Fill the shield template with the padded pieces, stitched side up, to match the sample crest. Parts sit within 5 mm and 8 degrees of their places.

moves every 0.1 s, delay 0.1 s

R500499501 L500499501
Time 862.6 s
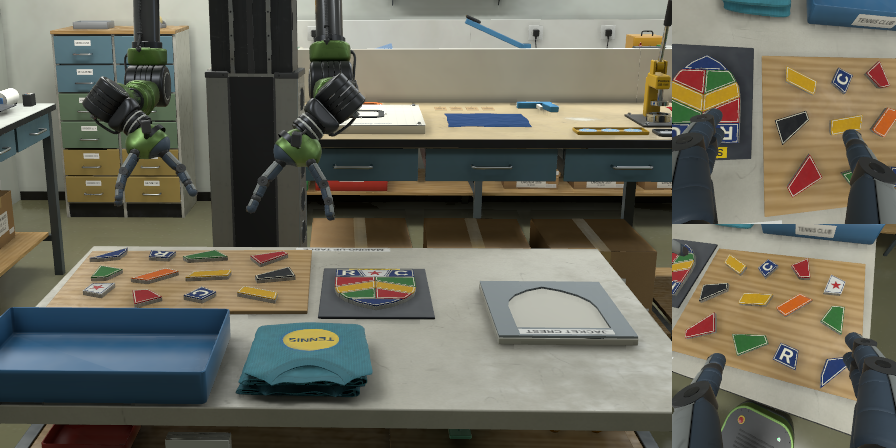C516 R407612700521578441405501469126t500425646i512574647m488574647e383573814 L477612666490588453401495512126t500575645i512426647m488426647e495567777

R495499502500499500500
R487499504500498500500
R476498507499497500500
R467497510499495499500
R463496513499494499500
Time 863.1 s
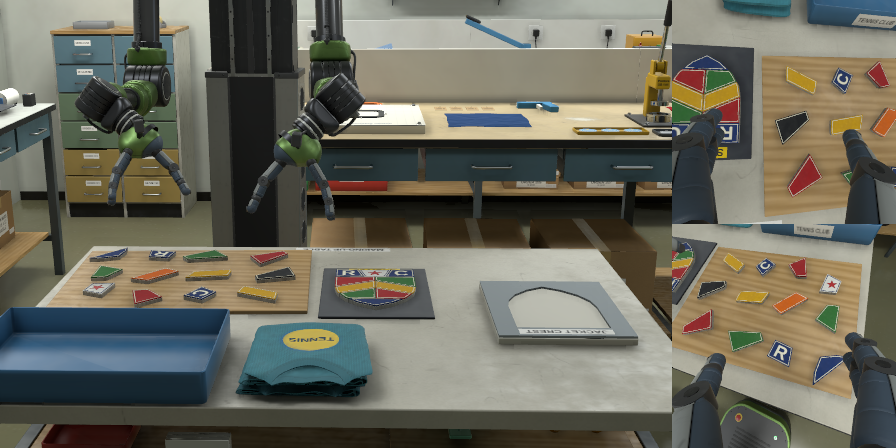C516 R402612701522578441406501466126t500425646i512574647m488574647e383573814 L477612666490588453401495512126t500575645i512426647m488426647e495567777

R463496514499494499500
R469496513498495499500
R476497512
R485497508499498500500
hold
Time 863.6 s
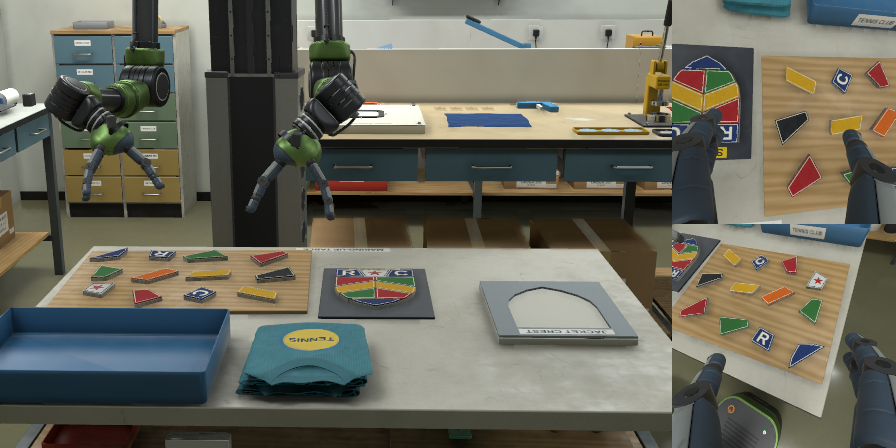C516 R388610706528576441409502459126t500425646i512574647m488574647e381573814 L477611666490588453401495512126t500575645i512426647m488426647e495567777

R498499502500499500500
hold
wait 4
R499499502
hold
hold
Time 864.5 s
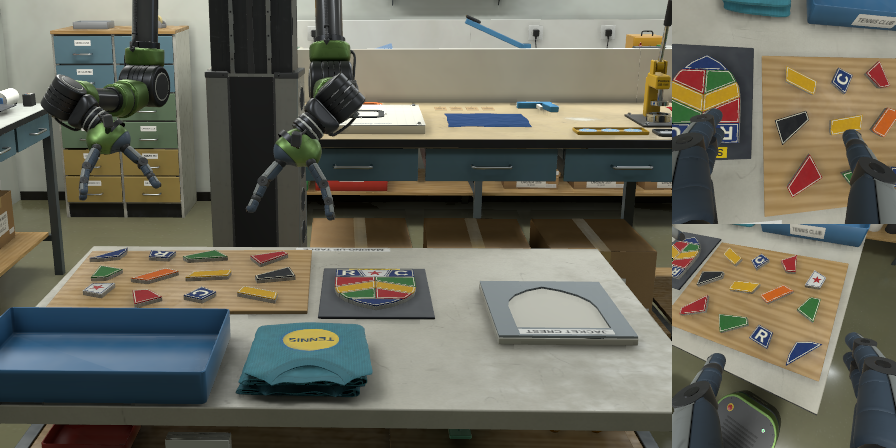C516 R387610707529576441409502458126t500425646i512574647m488574647e381573815 L477611666490588453401495512126t500575645i512426647m488426647e495567777

R500499501
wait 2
B500501499
B500504494
B499509485
B499516474
B499523464
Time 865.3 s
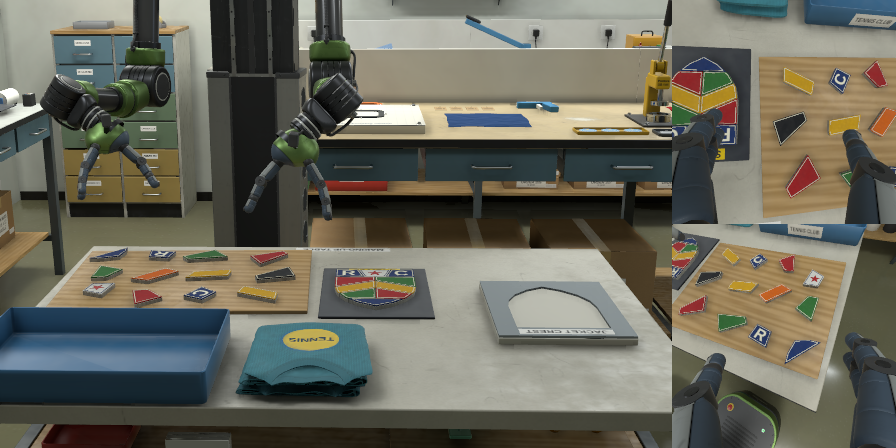C516 R386610708528576441408502460126t500425646i512574647m488574647e382573816 L475611665489588453401495514126t500575645i512426647m488426647e496567775

B499530455
B499535446
B499540438
B499544431
B499547426
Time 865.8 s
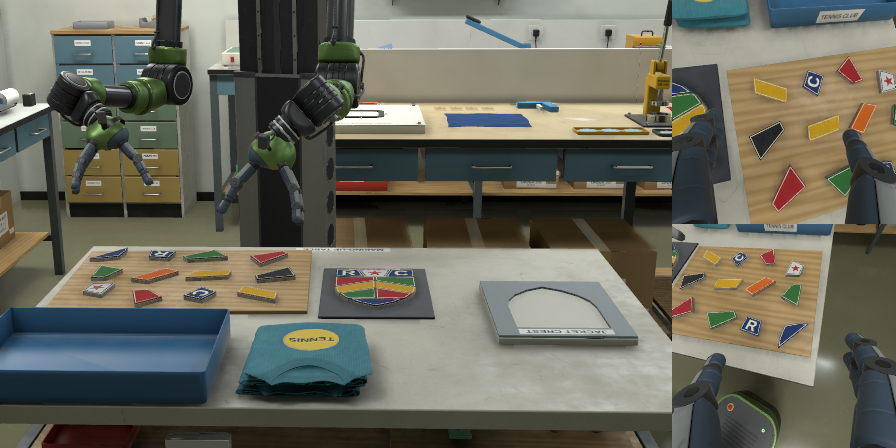C516 R381610717517576437403502476126t500425646i512574647m488574647e395573824 L461611660481588456405495531126t500575645i512426647m488426647e500567765

B500550421
B500552418
B500553417
B500553417
B500552418
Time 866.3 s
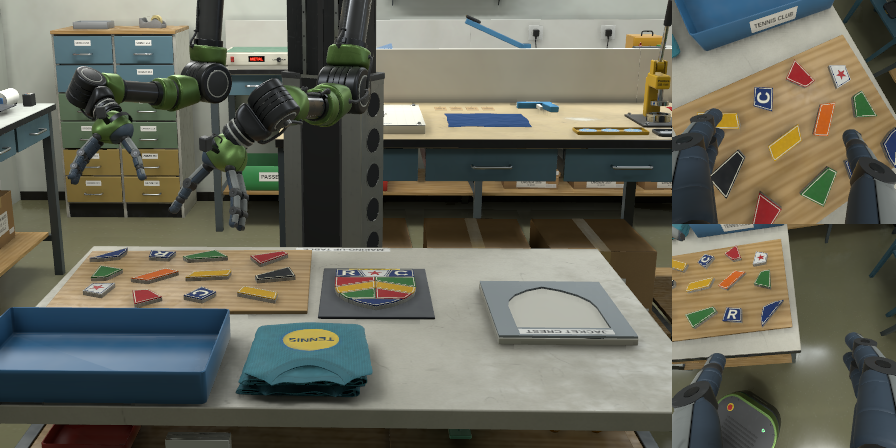C516 R375610734499576435400502505126t500425646i512574647m488574647e419573833 L436611657469588463417495556126t500575645i512426647m488426647e503567746

B500550420
B499548424
B499545430
B499541436
B499536443
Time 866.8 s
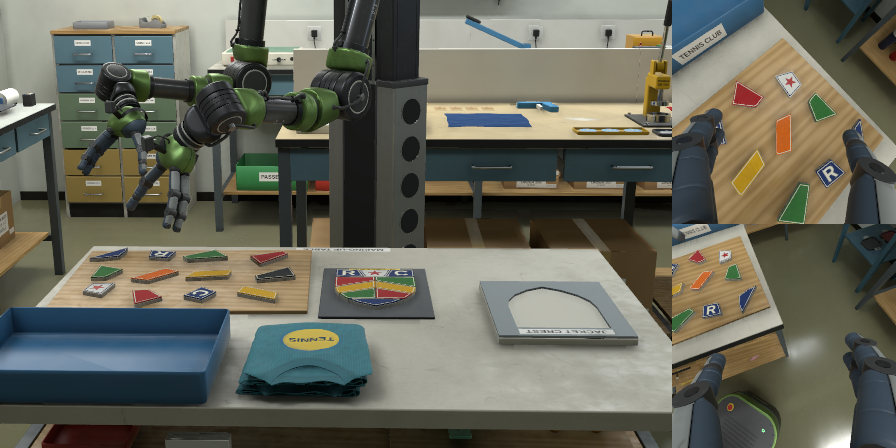C516 R374610752480576438406502533126t500425646i512574647m488574647e444573834 L411612660460588473437495577126t500575645i512426647m488426647e501567728

B499531452
B499525461
B499518471
B499511481
B500505492
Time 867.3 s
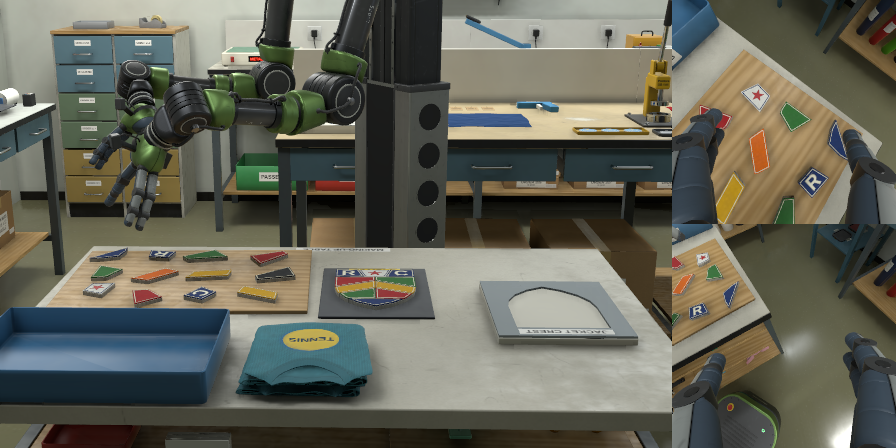C516 R376610762470576442412502548126t500425646i512574647m488574647e459573832 L398612665456588480450495587126t500575645i512426647m488426647e497567718

hold
hold
hold
hold
hold
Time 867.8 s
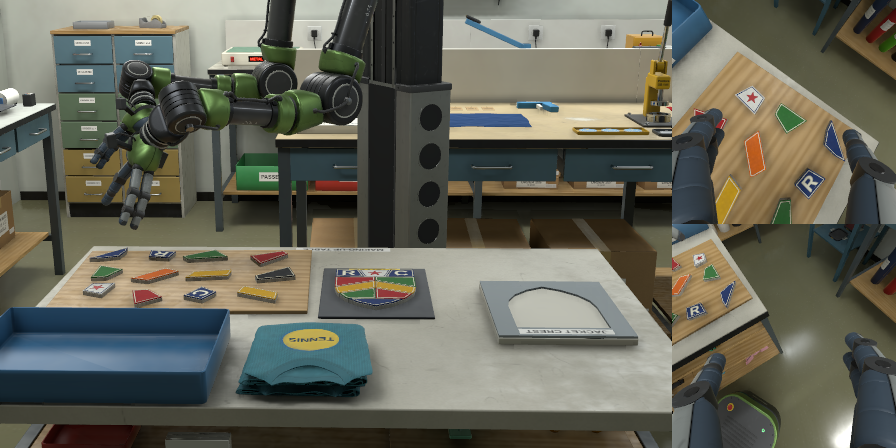C516 R376610763470576442413502549126t500425646i512574647m488574647e460573832 L396612666456588481451495587126t500575645i512426647m488426647e496567717

L497502509502498497500t500492500i500508500m500508500
L491505519505496494500t500488500i500512500m500512500
L484510532508492490500t500489500i500511500m500511500
L479513541511490487500t500489500i500511500m500511500
L477521549513487483500t500489500i500511500m500511500
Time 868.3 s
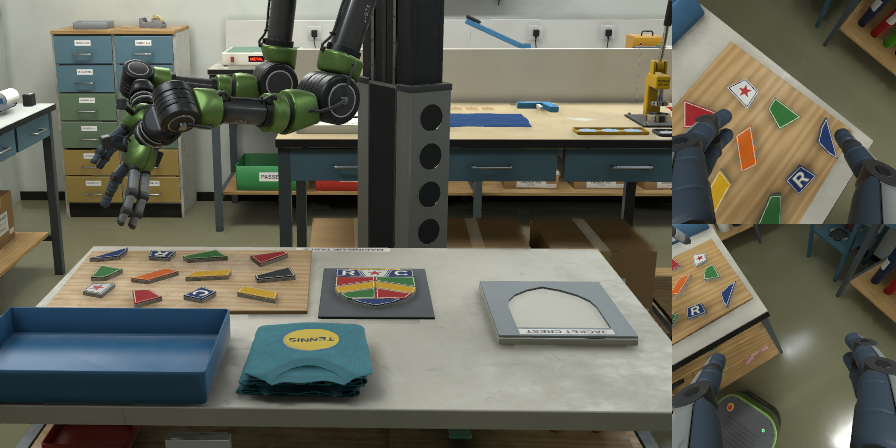C516 R376610763469576442413502549126t500425646i512574647m488574647e460573832 L394613671462591483447494585110t500564646i512437647m488437647e494566717

L477526551514485481500t500489500i500511500m500511500
L482531546512485480500t500489500i500511500m500511500
L488533537510486482500t500489500i500511500m500511500
L494530524507489486500t500489500i500511500m500511500
L498525514505491490500t500489500i500511500m500511500
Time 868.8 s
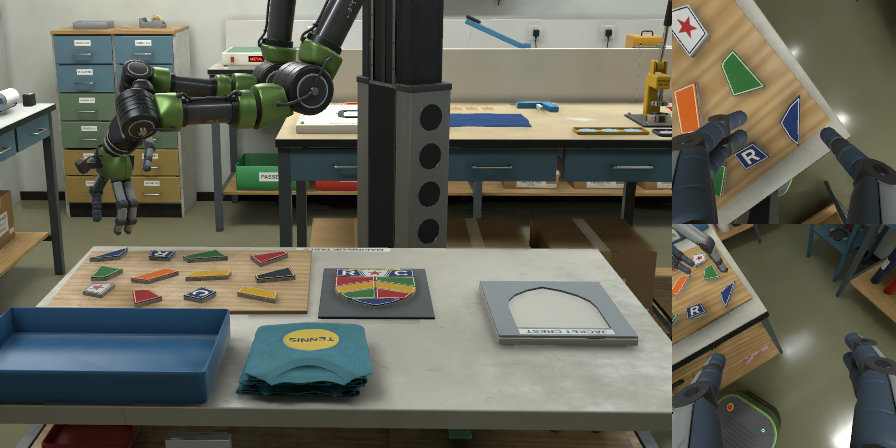C516 R376610763470576442413502549126t500425646i512574647m488574647e460573832 L385625691491599496429497571077t500548646i512453647m488453647e481561718

L500515506t500489500i500512500m500512500
Lt500488500i500512500m500512500
Lt500492498i500506499m500506499
Lt500497500i500503500m500503500
Lt500493499i500505499m500505499
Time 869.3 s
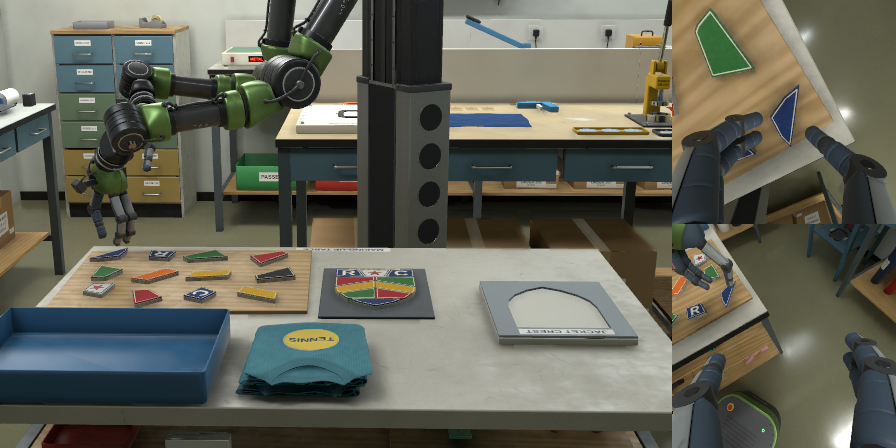C516 R376610763470576442413502549126t500425646i512574647m488574647e460573832 L385632695500600500424500565045t500531646i512469647m488469647e476558718

Lt500485496i500512497m500512497
Lt500496499i500503499m500503499
Lt500505501i500497501m500497501
hold
Li500497501m500497501
